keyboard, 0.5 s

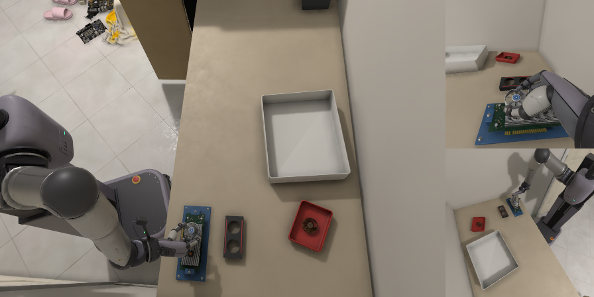R -180 865 122, 36 66 65, 87 0 -49, 26, tips 13 12 104, 13 64 105, 5 38 53, -8 36 48. Base. Camera 948, -9 91 40, 99 10 0

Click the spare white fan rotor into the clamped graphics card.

> a6 f18 s43 e5 x15 index 0 -1 0 middle 0 0 1
